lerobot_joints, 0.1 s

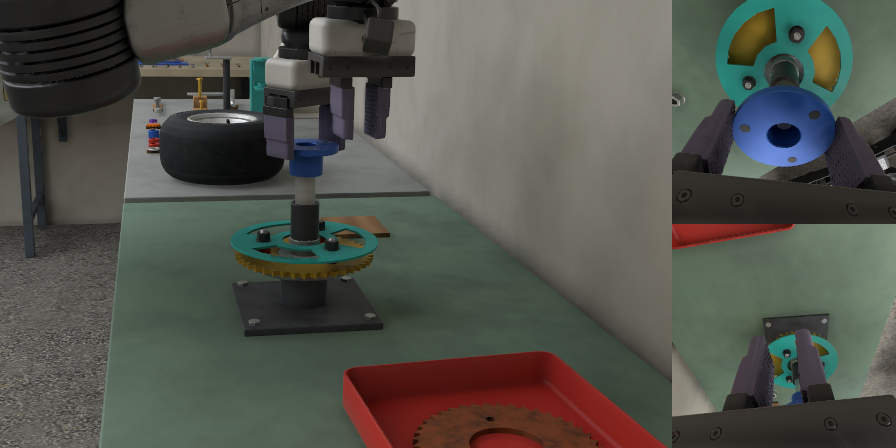R joints 84 58 -71 105 90 -104 -58, 504 -334 271, 0 0 -100, -97 -23 0, 23. L joints 94 -3 -93 84 94 -87 40, 459 -140 216, 1 0 -100, -73 -68 -1, 78. Torso joints 372. Base. Camera 419 -1238 418, 7 96 -27, 100 -6 3
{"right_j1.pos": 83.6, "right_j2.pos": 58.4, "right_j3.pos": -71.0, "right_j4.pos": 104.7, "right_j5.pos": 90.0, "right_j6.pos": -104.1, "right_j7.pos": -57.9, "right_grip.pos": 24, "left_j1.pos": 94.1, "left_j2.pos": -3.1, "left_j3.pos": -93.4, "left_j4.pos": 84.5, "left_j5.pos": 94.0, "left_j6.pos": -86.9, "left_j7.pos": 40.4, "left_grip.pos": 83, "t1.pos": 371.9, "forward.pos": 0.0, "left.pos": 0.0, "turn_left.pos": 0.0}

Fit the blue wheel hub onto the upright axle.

{"right_j1.pos": 83.7, "right_j2.pos": 58.4, "right_j3.pos": -71.0, "right_j4.pos": 104.7, "right_j5.pos": 90.0, "right_j6.pos": -104.1, "right_j7.pos": -57.9, "right_grip.pos": 24, "left_j1.pos": 93.6, "left_j2.pos": -3.3, "left_j3.pos": -93.6, "left_j4.pos": 84.3, "left_j5.pos": 93.6, "left_j6.pos": -86.6, "left_j7.pos": 40.4, "left_grip.pos": 73, "t1.pos": 371.9, "forward.pos": 0.0, "left.pos": 0.2, "turn_left.pos": 0.0}
